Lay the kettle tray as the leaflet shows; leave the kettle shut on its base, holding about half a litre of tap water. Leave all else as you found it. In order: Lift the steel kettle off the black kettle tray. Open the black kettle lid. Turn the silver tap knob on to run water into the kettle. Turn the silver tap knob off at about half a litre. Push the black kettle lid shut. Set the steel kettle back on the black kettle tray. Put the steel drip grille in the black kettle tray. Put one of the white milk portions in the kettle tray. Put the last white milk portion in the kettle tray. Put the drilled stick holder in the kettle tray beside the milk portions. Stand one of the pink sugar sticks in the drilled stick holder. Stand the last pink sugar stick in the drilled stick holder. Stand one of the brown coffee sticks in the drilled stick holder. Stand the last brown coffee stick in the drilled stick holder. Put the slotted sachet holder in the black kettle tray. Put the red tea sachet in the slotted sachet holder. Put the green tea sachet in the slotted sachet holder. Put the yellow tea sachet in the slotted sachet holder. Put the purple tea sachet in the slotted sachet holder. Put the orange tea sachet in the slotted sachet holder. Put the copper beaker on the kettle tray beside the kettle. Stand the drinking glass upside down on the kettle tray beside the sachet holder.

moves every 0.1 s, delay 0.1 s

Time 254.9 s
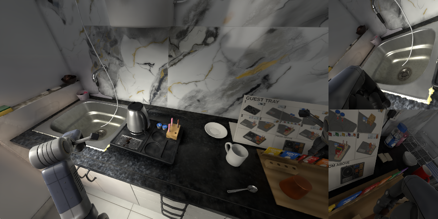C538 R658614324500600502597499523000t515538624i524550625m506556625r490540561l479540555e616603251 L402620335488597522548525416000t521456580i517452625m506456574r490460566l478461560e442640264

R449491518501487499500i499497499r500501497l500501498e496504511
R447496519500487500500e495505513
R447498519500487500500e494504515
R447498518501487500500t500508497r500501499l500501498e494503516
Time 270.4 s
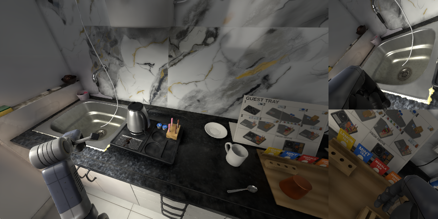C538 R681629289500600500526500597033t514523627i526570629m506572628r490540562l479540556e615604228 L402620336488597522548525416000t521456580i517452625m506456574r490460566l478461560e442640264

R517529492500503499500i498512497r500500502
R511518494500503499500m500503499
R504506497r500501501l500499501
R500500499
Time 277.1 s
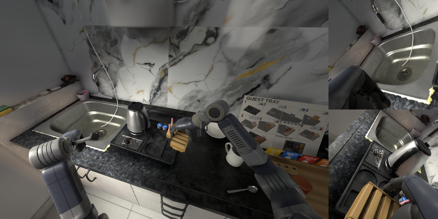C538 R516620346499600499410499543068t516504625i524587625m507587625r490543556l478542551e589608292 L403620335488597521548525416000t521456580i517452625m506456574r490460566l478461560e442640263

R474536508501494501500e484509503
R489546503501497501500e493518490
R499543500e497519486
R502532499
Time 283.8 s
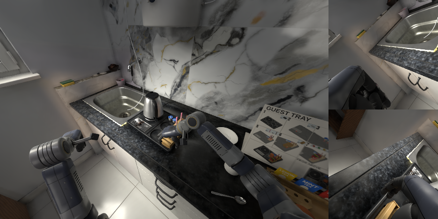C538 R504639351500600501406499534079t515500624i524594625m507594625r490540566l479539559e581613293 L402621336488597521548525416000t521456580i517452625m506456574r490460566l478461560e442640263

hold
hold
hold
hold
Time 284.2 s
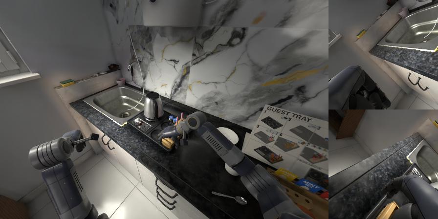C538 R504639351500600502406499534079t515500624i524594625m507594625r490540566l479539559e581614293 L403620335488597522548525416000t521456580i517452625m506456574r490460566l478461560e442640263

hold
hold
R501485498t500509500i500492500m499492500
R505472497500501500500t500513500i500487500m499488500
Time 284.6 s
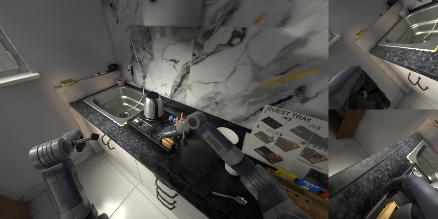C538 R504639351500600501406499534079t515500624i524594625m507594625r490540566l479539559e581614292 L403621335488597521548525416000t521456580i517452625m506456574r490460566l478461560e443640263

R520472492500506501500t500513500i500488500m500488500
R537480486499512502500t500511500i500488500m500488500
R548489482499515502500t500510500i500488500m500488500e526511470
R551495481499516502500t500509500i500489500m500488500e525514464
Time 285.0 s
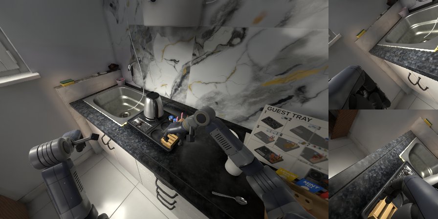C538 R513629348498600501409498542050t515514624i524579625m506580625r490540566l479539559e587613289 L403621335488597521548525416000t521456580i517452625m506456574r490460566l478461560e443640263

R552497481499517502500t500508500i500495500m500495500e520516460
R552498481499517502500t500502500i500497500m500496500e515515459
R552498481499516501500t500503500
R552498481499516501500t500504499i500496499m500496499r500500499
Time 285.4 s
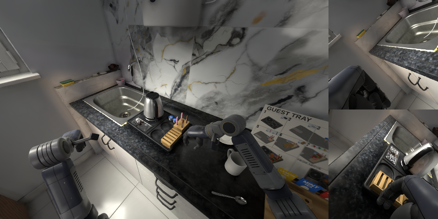C538 R535627340495600501423495564030t515524624i524569625m506569625r490540566l479539559e596620272 L403620335488597522548525416000t521456580i517452625m506456574r490460566l478461560e442640263

R552498481499517502500t500502500i501500500m500499500r499500500
R552498480499517502500i500501500m500501500
R552498480498516501500
R551498481498516501500e501504472
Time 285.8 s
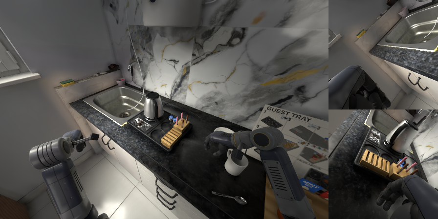C538 R558627332492600502442494581026t515526624i524567625m506567625r490540566l479539559e596626255 L403621335488597522548525416000t521456580i517452625m506456574r490460566l478461560e442640263

R551498481499516502500r501500500e501503474
R552497481499516502500e499503477
R552497481499517502500e499501480
R551498481499517502500
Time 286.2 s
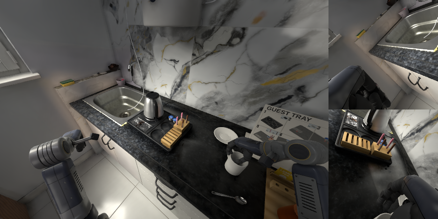C538 R580625324489599503464494593027t515526624i524568625m506568625r490540566l478539559e596628243 L403620335488597521548525416000t521456580i517452625m506456574r490460566l478461560e442640264

R551498481499516501500
R551497481499516501500
R552497480499517502500
R552497480499517502500e507493488
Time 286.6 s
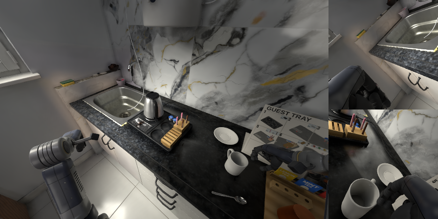C538 R603625316487599504488494599027t515526624i524568625m506568625r490540566l479539559e596628236 L403620335488597522548525416000t521456580i517452625m506456574r490460566l478461560e442640264

R551498481499516501500e509491488
R551497481499516501500e509491491
R551497480499517502500e510491493
R551497481499517502500e509493499
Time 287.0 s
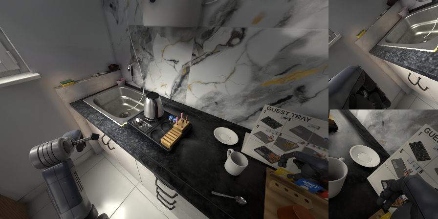C538 R626624308485599506513496599027t515526624i524568625m506568625r490540566l479539559e599625232 L403621336488597522548525416000t521456580i517452625m506456574r490460566l478461560e442640263

R551497481499517501500e508494504
R550498481499517501500e510491502
R550498481499517501500e513487498
R550498480500516501500e512487503
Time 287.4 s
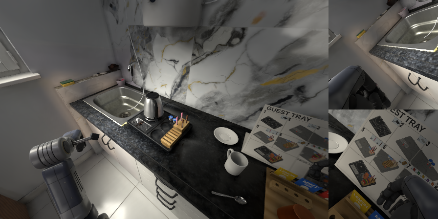C538 R649623300484598509539498592027t515526624i524568625m506568625r490540566l479539559e603621232 L402620336488597521548525416000t521456580i517452625m506456574r490460566l478461560e442640264

R547504481500515501500e509492508
R540513485499513501500
R524522491499509500500
R507525497
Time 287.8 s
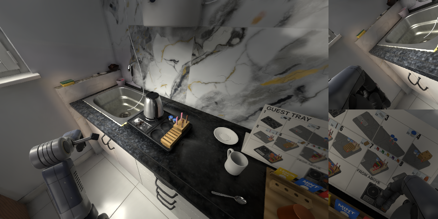C538 R669625293483598512558500581027t515526624i524568625m506568625r490540566l479539559e608616234 L402620336488597522548525416000t521456580i517452625m506456574r490460566l478461560e442640264

R499517499
R498505499
hold
hold
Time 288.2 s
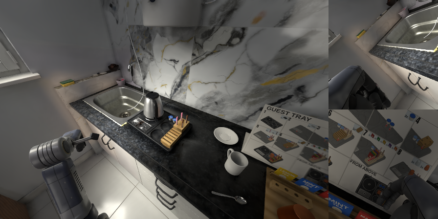C538 R672633292484598512561500579027t515526624i524568625m506568625r490540566l479539559e605619233 L402620336488597522548525416000t521456580i517452625m506456574r490460566l478461560e442640264

hold
hold
R498499500
R497498500
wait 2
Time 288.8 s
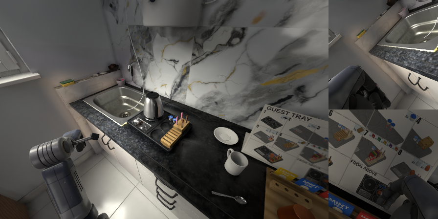C538 R671633292484598512561500579027t515526624i524568625m506568625r490540566l479539559e605619234 L402620336488597522548525416000t521456580i517452625m506456574r490460566l478461560e442640264

hold
R500508498t500505500i500496500m500495500
R500516498
R499516498t500505500i500496500m500495500
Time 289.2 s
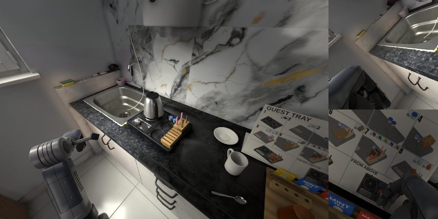C538 R671635292484598512561500579022t515528624i524566625m506565625r490540566l479539559e605620234 L402620336488597522548525416000t521456580i517452625m506456574r490460566l478461560e442640264

R499511499t500504500i500496500m500495500
R499505499t500504500i500496500m500495500
R499501499t500504500i500496500m500495500
Rt500504500i500495500m500495500
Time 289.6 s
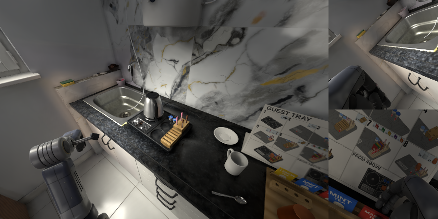C538 R671639292484598512561500579011t515534624i524561625m506559625r490540566l479539559e603622234 L402620336488597522548525416000t521456580i517452625m506456574r490460566l478461560e442640264

Rt500504500i500495500m500495500
Rt500504500i500495500m500495500
Rt500505500i500495500m500495500
Rt499500500i500495500m500500499
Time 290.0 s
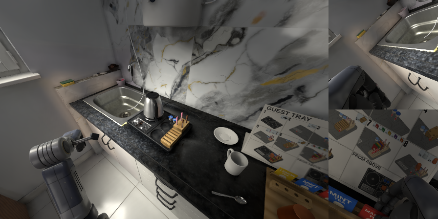C538 R671639292484598512561500579003t515537625i524555626m506554626r490540566l479539559e603622234 L402620336488597522548525416000t521456580i517452625m506456574r490460566l478461560e442640264

R499498499t500505498i500499499m500498498
R499489499t501510496i499498498m500496497r500500498l500500498
R499478500t501514495i499497498m499494497r500500497
R499471500t501512496l501500497
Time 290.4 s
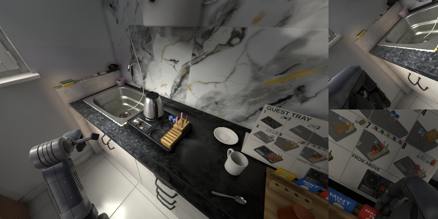C538 R671637292484598512561500579001t515538624i524554625m507554625r490540565l478539558e603621234 L402620336488597521548525416000t521456580i517452625m506456574r490460566l478461560e442640264

R497468500i499495498r500500497
R491463505502500500500r500500497l501501498e510488499
R483461512503500499500l500500498
R470475522505500498500r500500497l500500498
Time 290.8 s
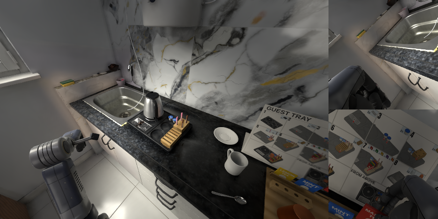C538 R669622294485598513561499579001t515538624i524554625m506554625r491540561l479540555e607617234 L402620336488597522548525416000t521456580i517452625m506456574r490460566l478461560e442640264

R459492532507500497500
R454501536508500496500r499500497l500501498
R454502536509500496500
R454502535509500496500e473522507
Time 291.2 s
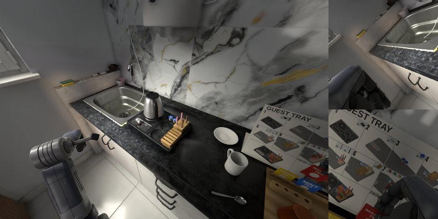C538 R652618308490597523561487578001t515538624i524554625m506554625r490540558l479540553e601623237 L402621336488597521548525416000t521456580i517452625m506456574r490460566l478461560e442640263

R454502535508501496500r500501499l500501498
R454502535508501496500
R453503535508500497500
R453502533507500497500m500494498r500501499
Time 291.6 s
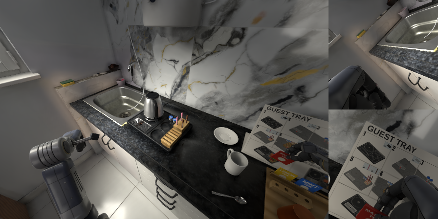C538 R632620325496593535560474575001t515538624i524554625m506554625r490541557l478541551e589632241 L403620335488597521548525416000t521456580i517452625m506456574r490460566l478461560e442640264

R452502532506500497500
R450502530505500498500
R449502528504500499500r500502499e485505506
R449502526
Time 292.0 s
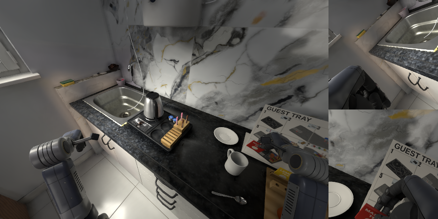C538 R611621339499590543559466573001t515538624i524554625m506553626r490542556l478542551e578638245 L403620335488597522548525416000t521456580i517452625m506456574r490460566l478461560e442640263

R448502524501500499500
R446502522
R445502520499501501500
R445502517498501502500
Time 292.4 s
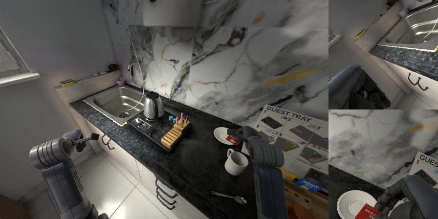C538 R588622350500590544559465572001t515538624i524554625m506554626r490543556l478542551e574639249 L403621335488597522548525416000t521456580i517452625m506456574r490460566l478461560e442640263

R445501515497500502500e508491529
R445501514496500502500e509488536
R445501512494500503500e503486541
R443501510493500504500e496484544
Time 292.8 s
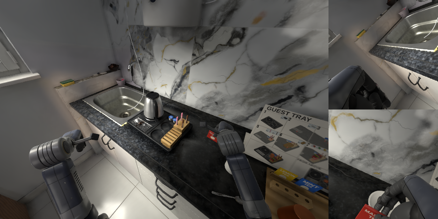C538 R563623356498592539561470574001t515538624i524554625m506554626r490543556l478542551e576635261 L403620335488597521548525416000t521456580i517452625m506456574r490460566l478461560e442640263

R443501508493501504500e489483544
R443502507493501504500e483482542
R443501507492500504500
R442501507492500504500
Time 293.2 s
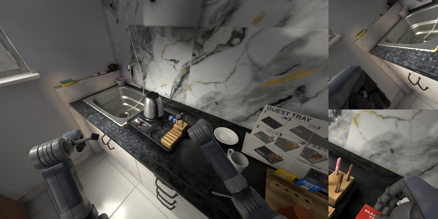C538 R538624360493596529563482575001t515538624i524554625m506554626r490543556l478542551e572628280 L403621335488597521548525416000t521456580i517452625m506456574r490460566l478461560e442640263

R442501507493500504500
R443501507493500505500
R446502506493500505500e467480524
R459504505495500503500
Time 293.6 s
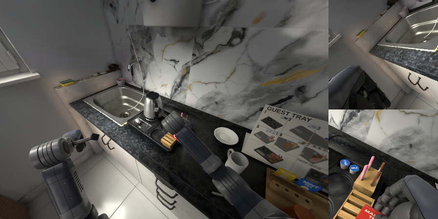C538 R513625363487598517564495576001t515538624i524554625m506554626r490543556l478542551e558620294 L403621335488597521548525416000t521456580i517452625m506456574r490460566l478461560e443640263

R474506503496500502500
R488505501
hold
hold
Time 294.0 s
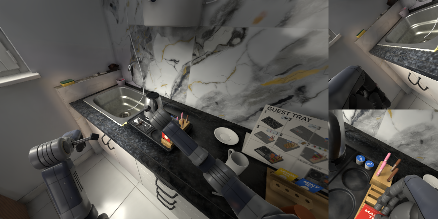C538 R503627364485598512565500576001t515538624i524554625m506554626r490543556l478542551e550615299 L403621335488597521548525416000t521456580i517452625m506456574r490460566l478461560e443640263

hold
hold
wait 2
R502500499
hold
